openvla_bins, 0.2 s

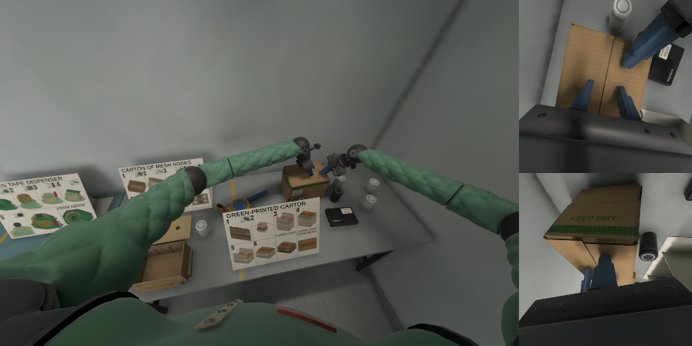R 341 -2 949, -53 42 74, 21 91 -36, 0. L 276 -13 960, 42 54 73, 23 72 -65, 43. Base. Camera 1674, 0 -68 -74

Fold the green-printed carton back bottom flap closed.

132 118 115 128 128 128 0 125 117 115 128 128 128 99 128 128 128
